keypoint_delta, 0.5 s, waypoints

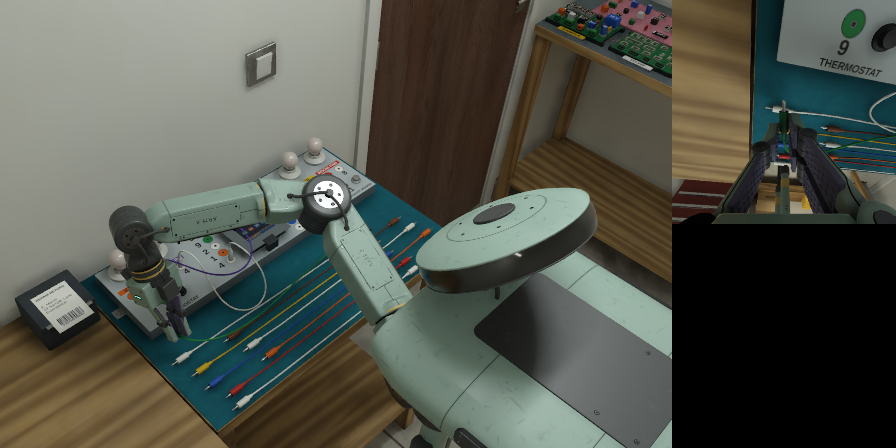R -263 1170 875, 24 95 -17, 57 0 82, 12. Base. Camera 2112, 3 70 71, 100 -5 0

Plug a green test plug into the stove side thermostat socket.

R484533524499496491501496477 B500500500
